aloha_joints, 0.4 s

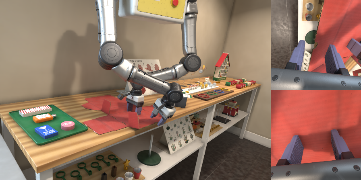R joints -18 8 -69 85 -15 -72 -33, 15 30 875, 0 0 -100, 96 29 0, 60. L joints -24 7 -103 71 -44 -87 44, -181 0 907, 39 11 -91, 87 27 41, 44. Torso joints 759. Base. Camera -892 542 1281, 84 -47 -26, -46 -88 11
[-0.412, 0.124, -1.803, 1.233, -0.772, -1.525, 0.761, 0.47, -0.313, 0.141, -1.204, 1.492, -0.255, -1.258, -0.583, 0.63, 0.759, 0.000, 0.000, 0.000]

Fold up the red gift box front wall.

[-0.400, 0.122, -1.793, 1.208, -0.782, -1.521, 0.768, 0.53, -0.307, 0.134, -1.203, 1.453, -0.253, -1.233, -0.580, 0.64, 0.758, 0.000, 0.000, 0.000]
